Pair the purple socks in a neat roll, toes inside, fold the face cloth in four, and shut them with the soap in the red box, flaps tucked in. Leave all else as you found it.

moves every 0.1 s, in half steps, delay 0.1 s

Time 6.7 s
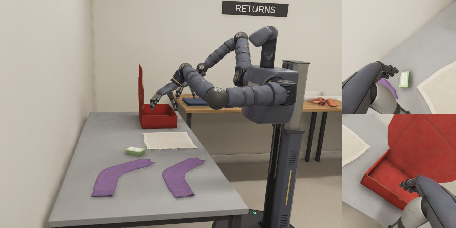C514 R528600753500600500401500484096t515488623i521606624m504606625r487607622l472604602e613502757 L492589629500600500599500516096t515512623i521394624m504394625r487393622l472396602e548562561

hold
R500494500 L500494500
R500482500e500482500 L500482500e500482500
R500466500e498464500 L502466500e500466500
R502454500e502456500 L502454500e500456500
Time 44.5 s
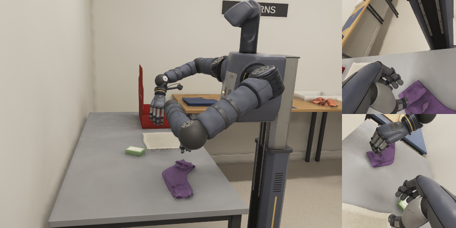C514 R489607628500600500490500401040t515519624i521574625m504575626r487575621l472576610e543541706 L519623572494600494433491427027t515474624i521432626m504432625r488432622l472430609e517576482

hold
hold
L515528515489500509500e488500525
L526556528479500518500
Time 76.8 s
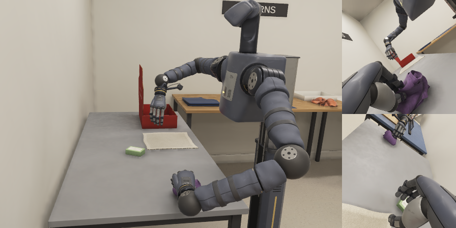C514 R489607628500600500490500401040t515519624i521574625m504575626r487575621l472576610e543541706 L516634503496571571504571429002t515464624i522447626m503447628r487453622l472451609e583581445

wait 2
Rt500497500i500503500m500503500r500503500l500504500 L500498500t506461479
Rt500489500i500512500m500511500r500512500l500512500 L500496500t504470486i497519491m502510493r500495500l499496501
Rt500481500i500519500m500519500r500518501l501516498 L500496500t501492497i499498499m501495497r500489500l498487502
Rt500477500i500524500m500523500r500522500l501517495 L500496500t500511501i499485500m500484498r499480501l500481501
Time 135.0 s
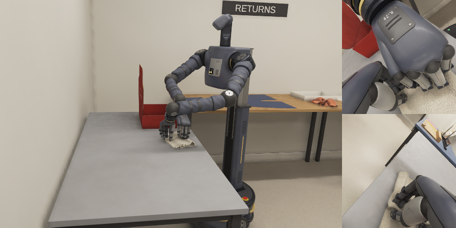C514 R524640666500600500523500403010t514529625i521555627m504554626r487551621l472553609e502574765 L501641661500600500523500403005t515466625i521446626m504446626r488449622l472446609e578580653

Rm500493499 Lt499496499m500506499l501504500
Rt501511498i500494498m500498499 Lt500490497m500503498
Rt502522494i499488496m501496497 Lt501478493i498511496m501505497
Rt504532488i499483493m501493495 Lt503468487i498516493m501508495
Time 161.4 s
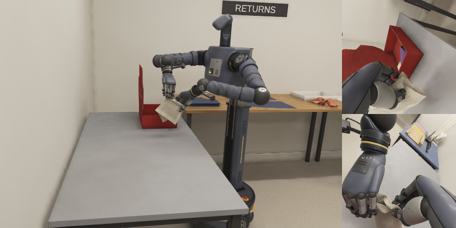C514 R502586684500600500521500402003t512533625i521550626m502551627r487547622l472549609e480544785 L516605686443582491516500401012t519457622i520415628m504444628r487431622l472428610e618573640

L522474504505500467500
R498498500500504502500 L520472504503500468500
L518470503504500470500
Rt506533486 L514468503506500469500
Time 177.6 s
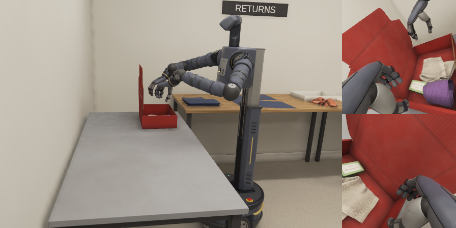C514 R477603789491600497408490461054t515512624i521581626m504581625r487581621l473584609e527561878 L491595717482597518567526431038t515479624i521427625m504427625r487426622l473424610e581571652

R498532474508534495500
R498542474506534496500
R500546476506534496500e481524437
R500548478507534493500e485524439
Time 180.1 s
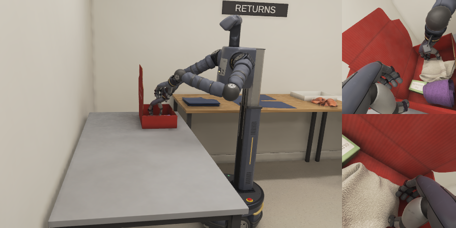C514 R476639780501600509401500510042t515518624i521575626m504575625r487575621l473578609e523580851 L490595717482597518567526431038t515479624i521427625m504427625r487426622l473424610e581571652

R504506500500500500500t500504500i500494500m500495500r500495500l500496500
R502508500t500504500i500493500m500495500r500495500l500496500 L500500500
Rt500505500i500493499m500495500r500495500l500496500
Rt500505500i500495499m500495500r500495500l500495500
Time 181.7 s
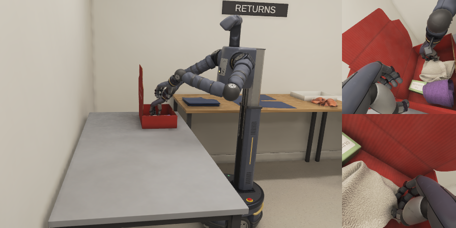C514 R476640780500600508401499510011t514534625i521569625m503551626r487550622l472555610e523580851 L491595717482597518567526431038t515479624i521427625m504427625r487426622l473424610e581571652

Rt501504499m501497499r500505500l500499500
Rt502515495i500494499m501494497r500505500l500504500
R500500502t503525490i500488498m501491496l500504500
R502486502t504531486i500485496m501489494
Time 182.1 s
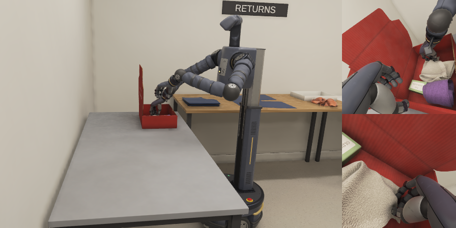C514 R477640780501600508401500510009t515536625i521569625m504550627r487550622l472550610e523580851 L491595717482597518567526431038t515479624i521427625m504427625r487426622l473424610e581571652

R508472499e492484505
R514460497t502519490r500499500
R514468497m501498499
R508484499
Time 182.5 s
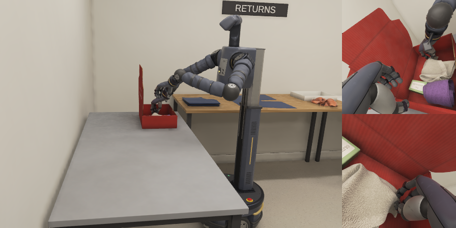C514 R478636780501600509401500510000t516550621i521565624m504541622r487552622l472554610e522578852 L490595717482597518567526431038t515479624i521427625m504427625r487426622l473424610e581571652

hold
hold
hold
R500500500
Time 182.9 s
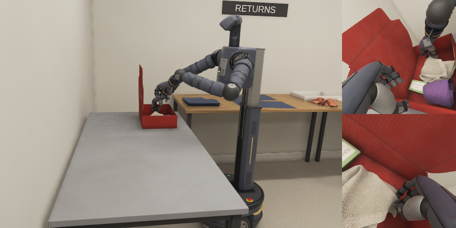C514 R479633780501600509401500510000t517550621i522565624m505541622r487551622l472554610e522577852 L490595717482597518567526431038t515479624i521427625m504427625r487426622l473424610e581571652

hold
R500502498
hold
R502500500
hold
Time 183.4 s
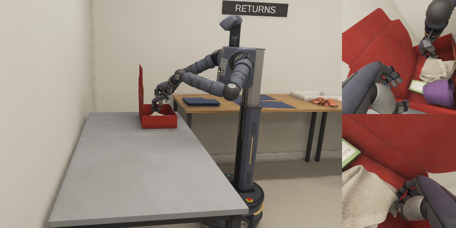C514 R479633779501600509401500510000t517550621i522565624m505541622r487551622l472554610e522578852 L491595717482597518567526431038t515479624i521427625m504427625r487426622l473424610e581571652

hold
R513496493498512494500
R527494486495524488500
R535496483493528485500 L500500500
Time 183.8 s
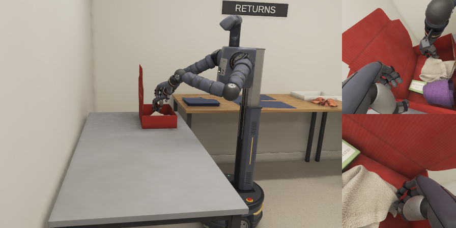C514 R480633779503600508401502514000t517550621i522565624m505541622r487551622l472554610e522578851 L491595717482597518567526431038t515479624i521427625m504427625r487426622l473424610e581571652

R535500485493528485500
R537504485493526487500
R533508487495524488500
R521506492497516492500
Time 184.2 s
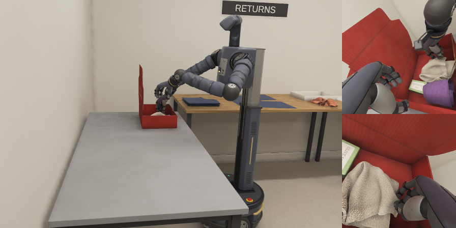C514 R490633775515599499408515536000t517550621i522565624m505541622r487551622l472554610e523582846 L490595717482597518567526431038t515479624i521427625m504427625r487426622l473424610e581571652

hold
hold
hold
R502506498
R502514498
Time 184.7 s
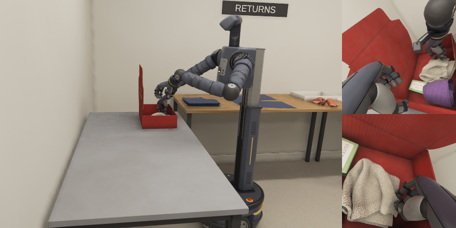C514 R491634774518598498410517540000t517550621i522565624m505541622r487551622l472554610e524584844 L490595717482597518567526431038t515479624i521427625m504427625r487426622l473424610e581571652

R502514498
R500510500
hold
hold
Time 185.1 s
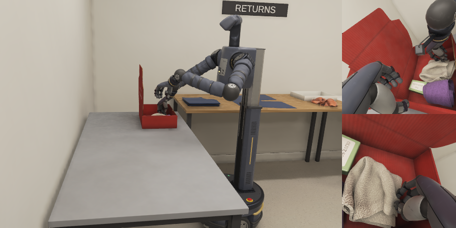C514 R492636773518598498410517540000t517550621i522565624m505541622r487551622l472554610e524585843 L490595717482597518567526431038t515479624i521427625m504427625r487426622l473424610e581571652

hold
Rt501513493i499490497m500501500r500502500l500502500
R502498500t500496500i499498500m499509502r500509500l498509501
R500498500t499477503i499506501m499525504r500518501l499517500
R498498500t498471504i499508501m499531503r500520500l500517500
R496496500t498471503i500509501m500525503r501513500l501510499e494492500
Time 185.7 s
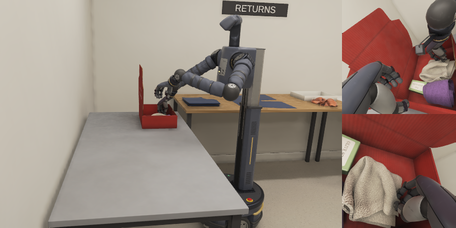C514 R492636774518598498410517540000t517545621i521566625m504549623r487560622l471563610e524585843 L490595717482597518567526431038t515479624i521427625m504427625r487426622l473424610e581571652

R496492498t499487501i500506500m500515500r500506499l501507499
R496488498m500509500
R496480500498498502500t500501500r500501500
R493456507497490510500i500499500
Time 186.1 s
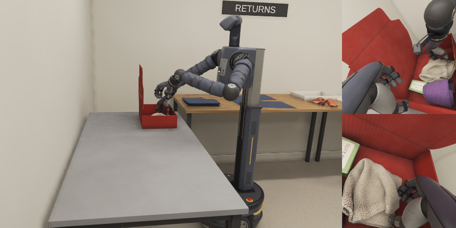C514 R491634773518598498410517540041t515519624i521576625m504575625r487573622l472575609e523583843 L490595717482597518567526431038t515479624i521427625m504427625r487426622l473424610e581571652

R489434513497482518500i500498500m500499500
R486432519497474518500i500497500m500497500
R484440523499470514500t500507499m500499500r500498500l500498500e490460549
R484446525503468510500t501515497i500494499m500497499r500497500l500497500
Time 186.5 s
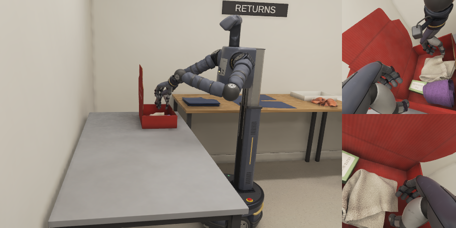C514 R488622776507600498404508528040t515520624i521575625m504576625r488574622l472576609e522578850 L491595717482597519567526431038t515479624i521427625m504427625r487426622l473424610e581571652

R486448525503466510500t500499500i500499500m500498500r500500499l501500500
R488458523501466510500i500501500r500501500l500501500
R492470523497466508500r500502500l500502500
R494478521495466506500
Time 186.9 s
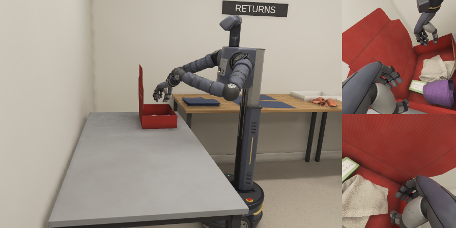C514 R485612781500600500400500506031t515527623i521571625m504574625r488572621l473575609e521570861 L490595717482597519567526431038t515479624i521427625m504427625r487426622l473424610e581571652

R494482521497466506500
R492484521497466506500
R494484521495466506500
R494484523495468506500e526472552
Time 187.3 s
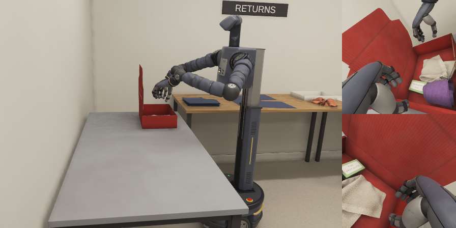C514 R483607786495600496403494476038t515521624i521573625m504574625r488574622l473576609e526566873 L490595717482597519567526431038t515479624i521427625m504427625r487426622l473424610e581571652

R494484523495466506500 L500502506500502500500
R492484523497466506500 L503514532496514496500
R492484523497466506500 L505528558489526493500
R490484523495466506500 L504534570487530493500
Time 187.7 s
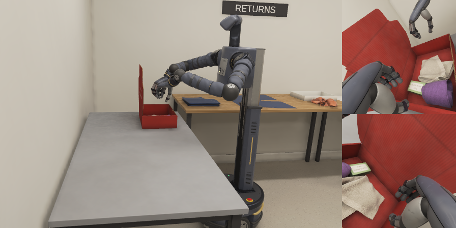C514 R481603790491599491413488452038t515521624i521573625m504574625r488574622l473576609e532560884 L491596720484597518564524427038t515479624i521427625m504427625r487426622l473424610e579572653

R492484523495466506500 L506534574487532493500
R494484523495466506500 L506534572487532493500
R494484523497466506500 L508534572487532493500
R492484523497466508500 L506536572487532493500
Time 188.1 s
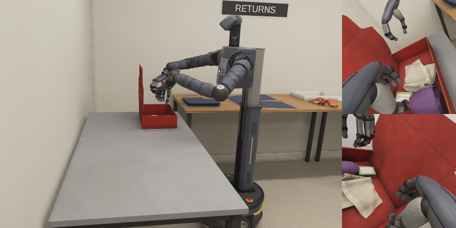C514 R479600795489598485429482432038t515521624i521573625m504574625r488574622l473576609e537555891 L492604736493599511546513412038t515479624i521427625m504427625r487426622l473424610e567575662

R492484521495466508500 L504542572488532495500
R490484523495466506500 L500550574490530495500
R492484521497468506500 L498556572490528497500e455508562
R497490512498480504500 L498536544494518498500
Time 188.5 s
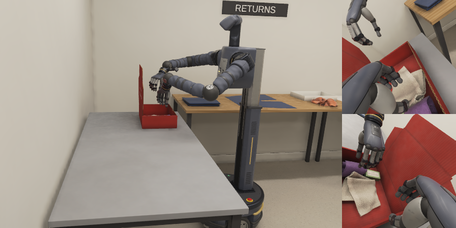C514 R478597799488597480447476418038t515521624i521573625m504574625r488574622l473576609e541552895 L494612749499600504526504404038t515479624i521427625m504427625r487426622l473424610e556577676

L499510514
R502498498
hold
hold
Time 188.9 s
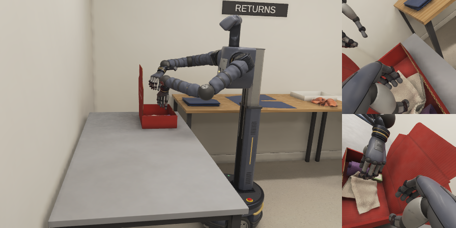C514 R477595801489597477458474413038t515521624i521573625m504574625r488574622l473576609e541552895 L493618757500600500515500401038t515479624i521427625m504427625r487426622l473424610e552577681

hold
hold
R500502500
hold
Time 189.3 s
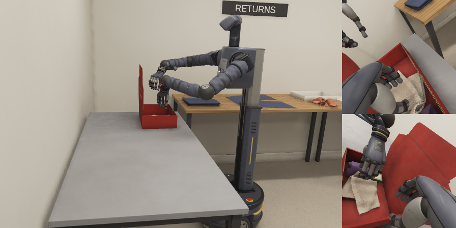C514 R477595801489597477458474413038t515521624i521573625m504574625r488574622l473576609e541552895 L493618757500600500516500401038t515479624i521427625m504427625r487426622l473424610e552577681

hold
hold
hold
Lt515495501i501488501m500495501r500499500
Lt540474493i502470498m500474503r500488501l499496499
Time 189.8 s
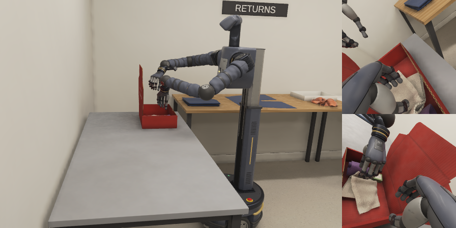C514 R477595801489597477458474413038t515521624i521573625m504574625r488574622l473576609e541552895 L493618757500600500516500401038t515479624i521427625m504427625r487426622l473424610e552577681

Lt551453477i504449486m500449497r498462497l495485497
Lt536438461i505445473m500436482r496445487l490467488
Lt502438455i503464478m501450476r496446476l490465483
Li501485488m501477485l494473483
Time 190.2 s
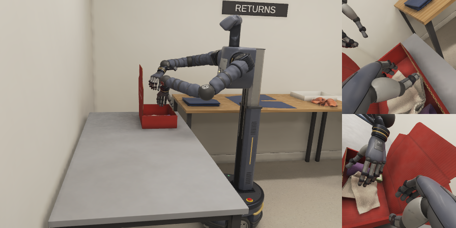C514 R477595801489597477458474413038t515521624i521573625m504574625r488574622l473576609e541552895 L493618757500600500516500401046t570436604i525376613m504376623r485389620l468408606e552577681

Lt489485490i501494494m500490491r499490492l498489491
Lt495499502i501501501m500505504r500502502l499495495
Lt496508511i502508508m500546520r501524516l500507505
Lt488514516i502521517m501596502r505577512l506544514
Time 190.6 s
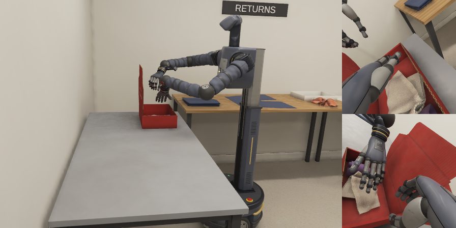C514 R477595801489597477458474413038t515521624i521573625m504574625r488574622l473576609e541552895 L493618757500600500516500401028t560398575i526359600m504351606r483359602l462382590e552577681

Lt479519515i502525517m501597455r507598473l514577492
Lt480515509m500558438r506572440l515569461
Lt485508503i500511505l514533451
Lt493502499i500506503
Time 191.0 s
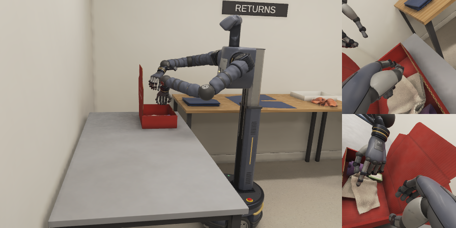C514 R477595801489597477458474413038t515521624i521573625m504574625r488574622l473576609e541552895 L493618757500600500516500401000t539417594i529384619m505460578r490461584l473458584e552577681

Lt499503501r500499494l501499491
L500502496498500500500t500503501m500500499l500500498
L505516484486500499500
L512532471474500496500t500501500
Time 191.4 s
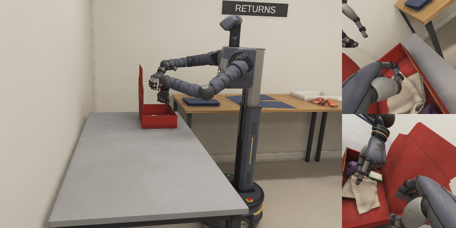C514 R477595801489597477458474413038t515521624i521573625m504574625r488574622l473576609e541552895 L493618757500600500516500401000t533420594i529390622m505460565r490462559l478462555e552577680

L512540469472500496500t500501500
L508544475478500496500
L505548486488500497500
L503550494
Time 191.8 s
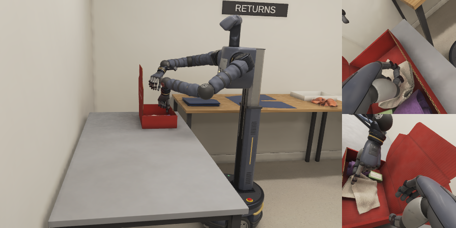C514 R477595801489597477458474413038t515521624i521573625m504574625r488574622l473576609e541552895 L495627750503598481516481403000t533422595i529390622m505460564r490462559l478463555e552576681

L502540498
L502528500
L500518500
L500512502
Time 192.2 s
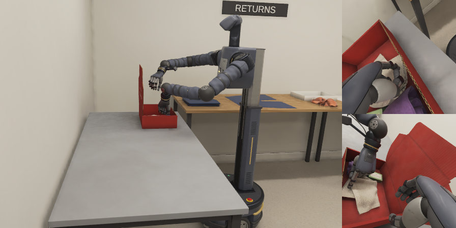C514 R477595801489597477458474413038t515521624i521573625m504574625r488574622l473576609e541552895 L496636749504598479516479403000t533422595i529390622m505460564r490462559l478463555e553580682

L498508504
L495504508i499499499
L493502513
L491504515
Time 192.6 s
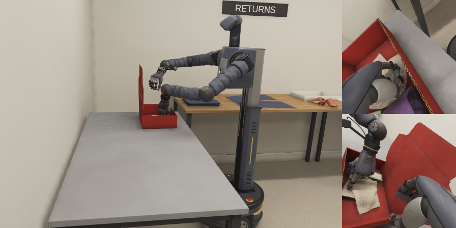C514 R477595801489597477458474413038t515521624i521573625m504574625r488574622l473576609e541552895 L496637750503598480515480403000t533422595i530392622m505460564r490462559l478463555e553580683

L491504515i499497499
L491502513
L491502511
L491502511
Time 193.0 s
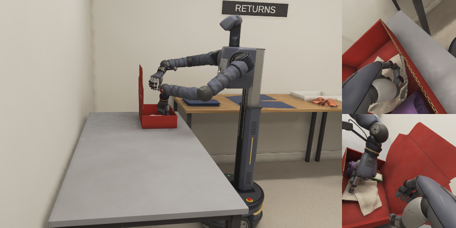C514 R477595801489597477458474413038t515521624i521573625m504574625r488574622l473576609e541552895 L494637753503598480515480403000t533422595i529391621m505460564r490462559l478463555e551580686

hold
L498502502
Li500498499
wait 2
Li500498500
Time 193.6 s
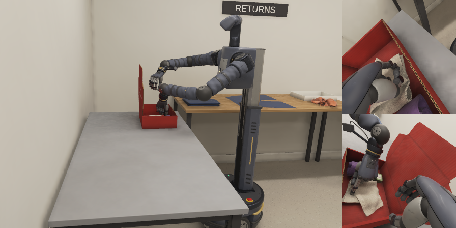C514 R477595801489597477458474413038t515521624i521573625m504574625r488574622l473576609e541552895 L492637755503598480515480403000t533422595i529390621m505460564r490462559l478463555e550580688

L500498500
L498478504502496502500
L493460511506492502500
L471464533508484501500
L450482556510476503500i500501500
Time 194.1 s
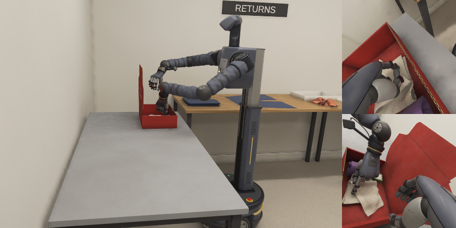C514 R477595801489597477458474413038t515521624i521573625m504574625r488574622l473576609e541552895 L492633756503598482518482403000t533422595i529389621m505460564r490462559l478463555e550579687

L439502567512474503500
L439516563510474503500i500501500
L453530544508482503500
L470540523504490504500
